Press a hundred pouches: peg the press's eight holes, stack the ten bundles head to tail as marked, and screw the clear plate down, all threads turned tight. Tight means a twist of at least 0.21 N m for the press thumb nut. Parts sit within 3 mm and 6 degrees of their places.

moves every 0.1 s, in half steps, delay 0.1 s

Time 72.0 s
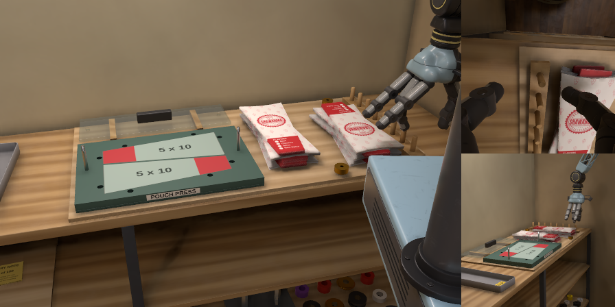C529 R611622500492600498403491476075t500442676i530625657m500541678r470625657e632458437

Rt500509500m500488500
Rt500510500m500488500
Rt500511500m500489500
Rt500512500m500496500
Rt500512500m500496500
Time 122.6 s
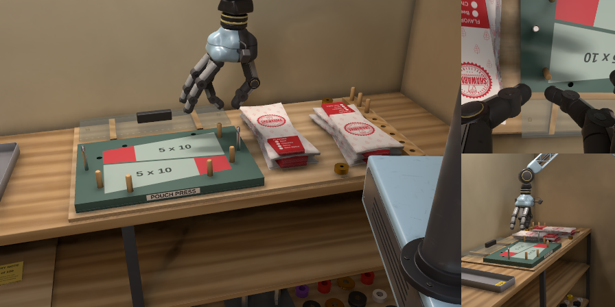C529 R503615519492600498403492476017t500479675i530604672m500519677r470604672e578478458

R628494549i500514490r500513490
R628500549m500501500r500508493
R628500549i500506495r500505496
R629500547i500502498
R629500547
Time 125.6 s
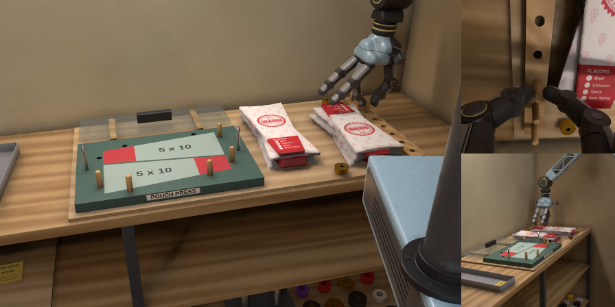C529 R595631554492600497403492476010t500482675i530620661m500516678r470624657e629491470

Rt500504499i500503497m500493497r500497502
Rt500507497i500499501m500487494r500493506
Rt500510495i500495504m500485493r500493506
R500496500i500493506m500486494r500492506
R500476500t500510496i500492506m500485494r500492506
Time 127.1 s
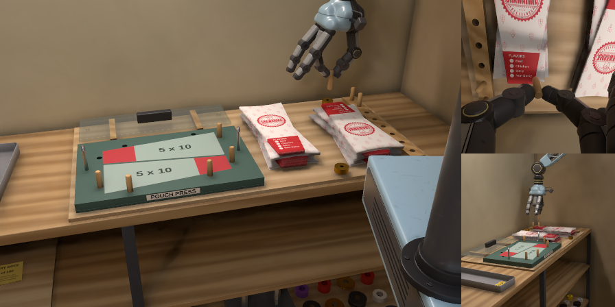C529 R563607545492600497403492476006t500484675i530603673m500513677r470598675e613476461

R359500458
R359500458
R361500458
R361500458
R361500460
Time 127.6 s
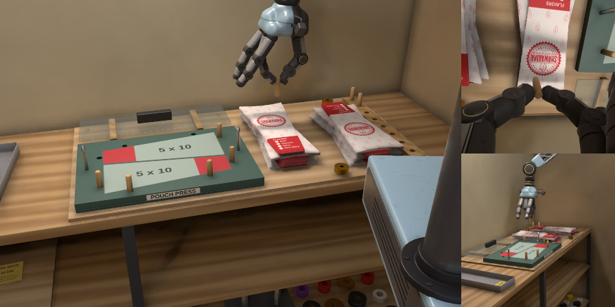C529 R528607535493600497403492476006t500484675i530603673m500513677r470595677e594476460

R359500458
R359500458
R363510459
R373524463
R404550472
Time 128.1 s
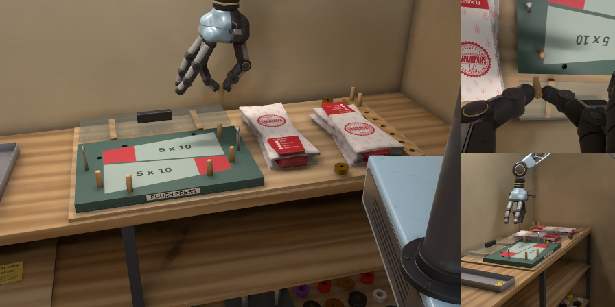C529 R493608525493600497403492476006t500484675i530603673m500513677r470595677e573482460

R441572481
R477572492
R494554500
R500526500
hold
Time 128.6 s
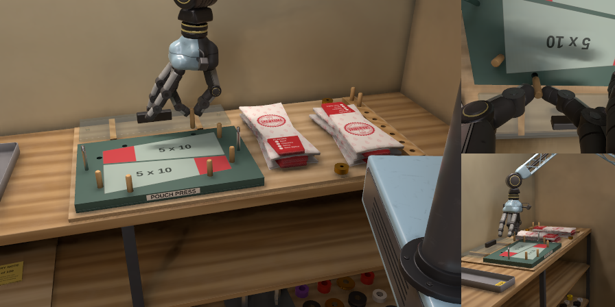C529 R479622521493600497403492476006t500484675i530603673m500513677r470595676e561492463

hold
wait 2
Rt500512495i500506496m500482492r500501499
R502504500t500519491m500472486r500502499
R502510500t500521490m500469484r500501499
R504514502t500521490m500468483
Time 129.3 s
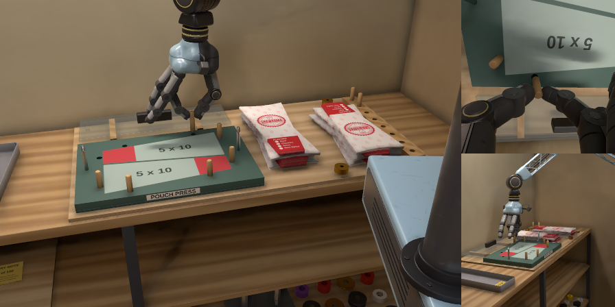C529 R479624521492600497403492476006t500484675i530604673m500513677r470595676e561492463

R502512502i500504498r500499500
R502510500
R500510498
R500512500
R500514500i500498501
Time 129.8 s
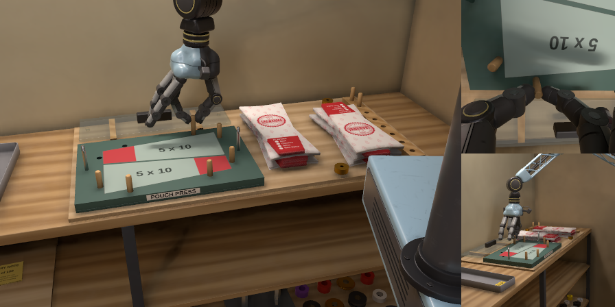C529 R479627521492600497403492476005t500484675i530607671m500513677r470595676e561494464

R500514500
R502516498
R502516498i500497502
R502516500
R502514500
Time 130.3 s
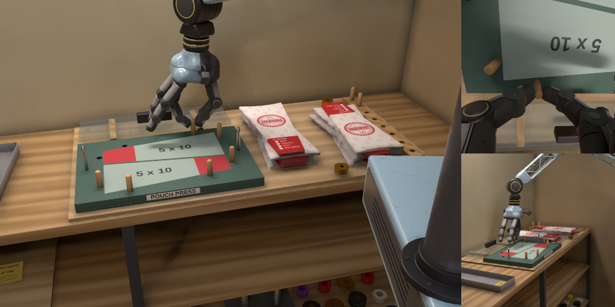C529 R479629521492600497403492476005t500485675i530605672m500513677r470595676e560495465

R502516500
Ri500501499
hold
R500514500
Ri500498501
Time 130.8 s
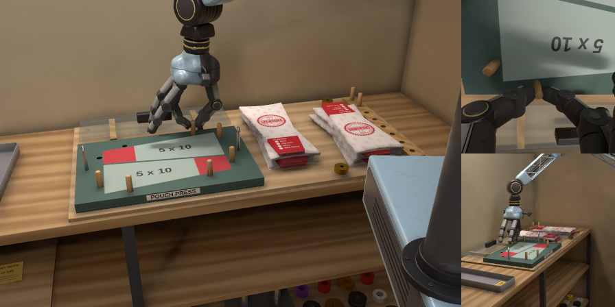C529 R479630521492600498403492476005t500485674i530603673m500513677r470595676e560496465

hold
R502514498t500516493m500474488
R502508498t500506497i500501500m500490496
R502502498t500499500i500502499m500499500
R500500500m500501500
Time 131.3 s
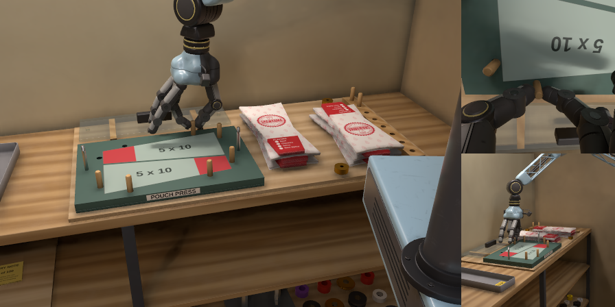C529 R479630521492600498403492476005t500485674i530602673m500513677r470595676e560496465

Rt500499500
R502498500
R502494500t500497500i500502499m500502500r500502499
R502478500t500496500m500504500
R504456500t500496500i500501499m500504499
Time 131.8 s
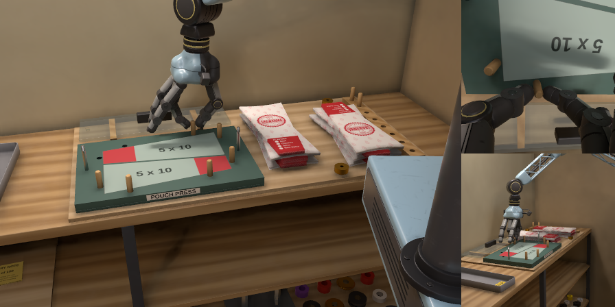C529 R479629521492600497403492476011t500482675i530605672m500516678r470595675e560495465

R518432505t500498500i500503498m500503500r500506497
R537420515t500499500i500510493r500517491
R572432528t500499501i500513491m500501501r500520488
R605456541t500498501i500512491
R624482548i500510492m500501500r500513491
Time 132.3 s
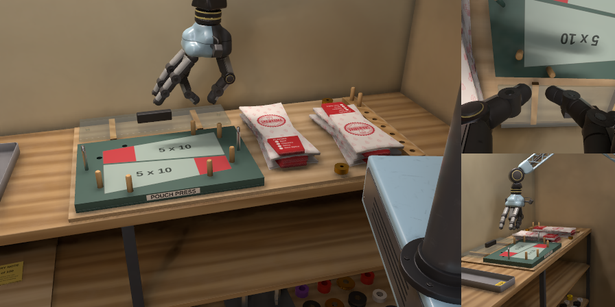C529 R489614525492600498403492476018t500479675i530615665m500520678r470612666e568486462

R630494553i500507494r500509493
R628500551i500505495r500507495
R630500551
R630500551i500502498r500505496
R628500553r500504496
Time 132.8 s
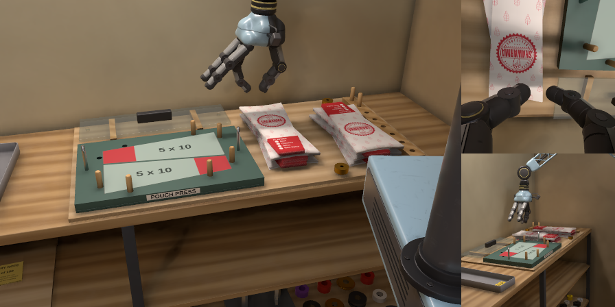C529 R521612537492600497403491476020t500477676i530623658m500521678r470622660e587482464

R628500551r500502498
R628500551
R630500551
R628500551
R628500551
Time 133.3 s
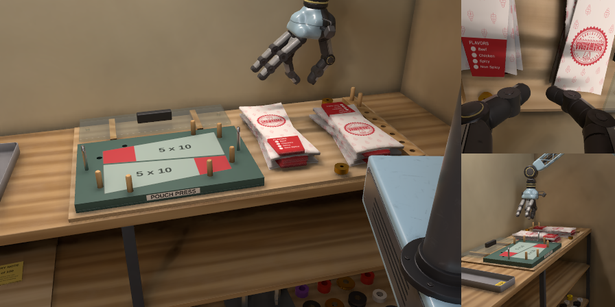C529 R553612550492600497403491476020t500477676i530625657m500521678r470625657e605482466

R628500549
R628506551
R622512548
R601530540
R576546530
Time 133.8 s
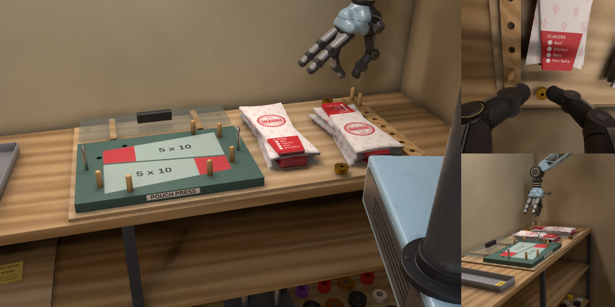C529 R584614562492600497403491476020t500477676i530625657m500521678r470625657e621487469

R545554516
R521546508
R506526500
R500508500
hold
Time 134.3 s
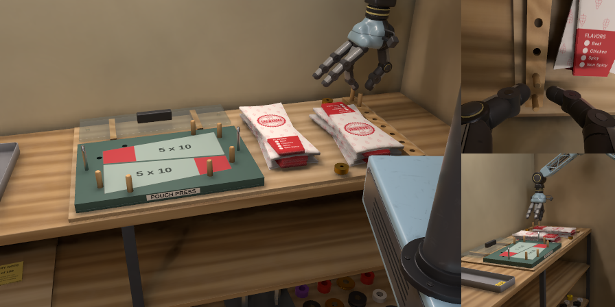C529 R593624565492600497403491476020t500477676i530625657m500521678r470624657e627495473

hold
R498516500
R496530498t500501500m500499500
R498538498
R498532500t500504499i500496503m500494498r500497503
R500518500t500502500i500500501m500498500r500500499
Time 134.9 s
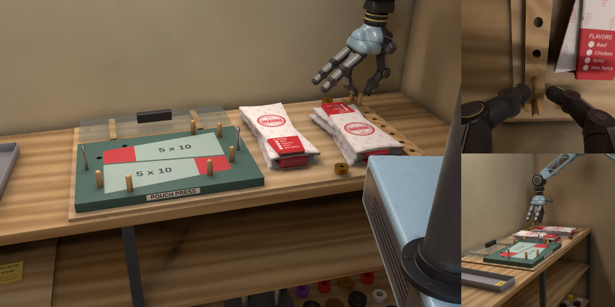C529 R592629565492600497403492476019t500478676i530625657m500520678r470624657e626497474

Rt500504500m500496500
Rm500498501r500501499
Rt500504501m500497501
Rt500504500i500501499m500496500
Rt500504500m500495500
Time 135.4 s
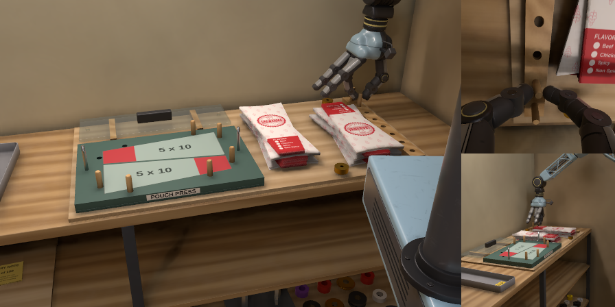C529 R592631565492600497403492476011t500482676i530624657m500516678r470622660e626498475

R500500500t500502499i500500501m500496498r500502498
Rt500505498i500495504m500490496r500499501
Rt500509496i500493506m500485493r500494505
R500496500t500510495i500492506m500485493r500491507
R500476500t500511496i500492506m500485494r500491507
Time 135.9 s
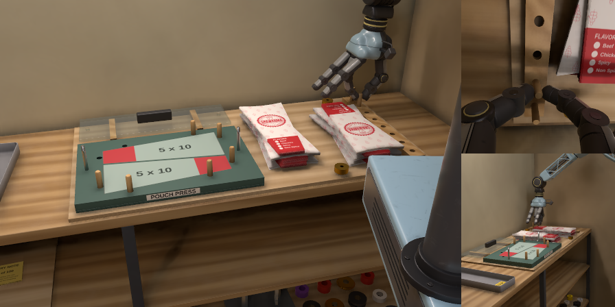C529 R592631565492600497403492476007t500483676i530621660m500514678r470621660e626498475

R498452498i500492506m500485494r500492506
R490420495i500492505r500492505
R475402490t500510496i500492505r500493505
R438406477i500492505r500494504
R403426462i500492505r500494503
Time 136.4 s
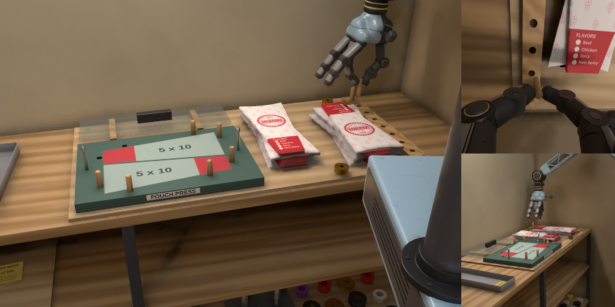C529 R590617564492600497403492476006t500484676i530609668m500514678r470608670e625490471

R376458452i500492504r500499500
R366482449i500491504r500499500
R364498449i500492504r500496502
R362502448
R362500446
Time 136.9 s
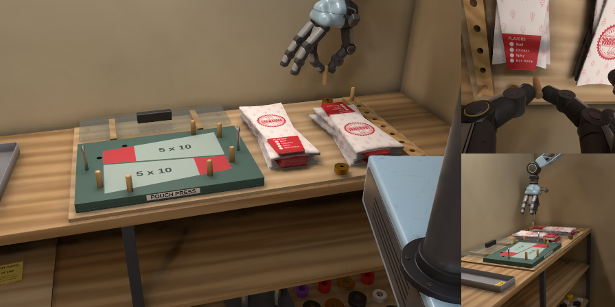C529 R562607553493600497403492476006t500484676i530597675m500514678r470604672e611481465

R364498447r500496502
R364500447
R364500447
R362500446
R364500447
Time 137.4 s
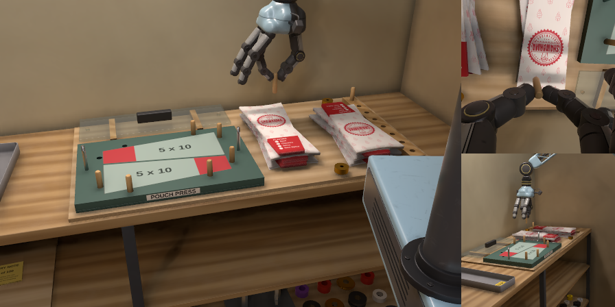C529 R527607540493600497403492476006t500484676i530594676m500514678r470598675e593479463

R364500447
R366500449
R364498449
R366500447
R364500447
